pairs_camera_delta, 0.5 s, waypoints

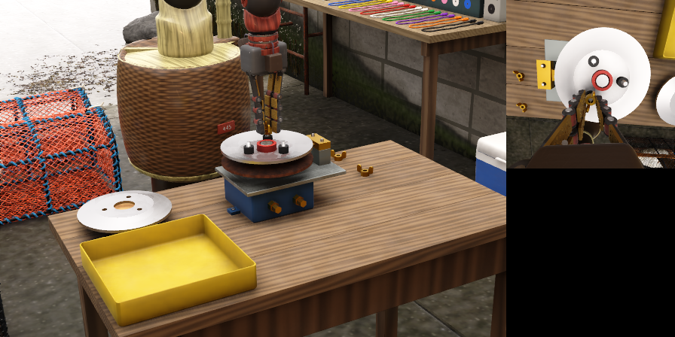R 30 -99 1719, 4 93 37, -84 24 -49, 19. Base. Camera 727, -4 -93 -37

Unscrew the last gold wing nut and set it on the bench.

position x=-1 y=+0 z=-3 rotation rx=-2.9 ry=-53.7 rz=-21.7 grip=-19 | base forward=+0 left=+1 turn_left=+0.0
